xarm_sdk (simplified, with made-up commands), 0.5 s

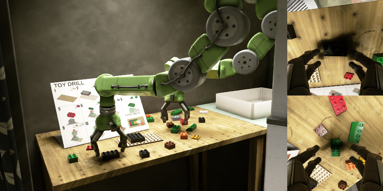R 401 -128 59, 0 0 -100, -96 -27 0, 80, tips 19 -48 146, 18 48 147, -18 48 147, -18 -48 147. L 470 247 29, 10 -6 -99, 53 85 0, 80, tips 18 48 147, 18 -47 146, -18 -47 146, -18 48 146. Base. Camera -233 901 427, 61 -77 -20, -79 -62 -4
right.set_servo_cartesian([400.6, -128.4, 58.5, 179.9, 0.0, -74.0])
right.set_gripper_position(542)
right.move_thumb(18.6, -48.1, 146.3)
right.move_index(18.4, 48.3, 146.7)
right.move_middle(-18.4, 47.8, 146.5)
right.move_ring(-18.4, -47.6, 146.6)
left.set_servo_cartesian([470.0, 246.7, 29.1, 179.9, 6.8, 148.2])
left.set_gripper_position(538)
left.move_thumb(18.4, 48.3, 146.7)
left.move_index(18.4, -47.5, 146.5)
left.move_middle(-18.4, -47.5, 146.5)
left.move_ring(-18.4, 47.5, 146.5)
base.move(0.0, 0.0, 0.0)

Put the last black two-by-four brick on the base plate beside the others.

right.set_servo_cartesian([400.5, -128.5, 58.5, 179.9, 0.0, -74.0])
right.set_gripper_position(539)
right.move_thumb(18.8, -48.4, 146.3)
right.move_index(18.4, 48.0, 146.7)
right.move_middle(-18.4, 47.4, 146.4)
right.move_ring(-18.4, -48.0, 146.6)
left.set_servo_cartesian([469.8, 246.3, 24.0, 180.0, 6.7, 148.2])
left.set_gripper_position(513)
left.move_thumb(18.4, 45.3, 146.7)
left.move_index(18.4, -44.5, 146.5)
left.move_middle(-18.4, -44.5, 146.5)
left.move_ring(-18.4, 44.5, 146.5)
base.move(0.2, 0.1, 0.0)
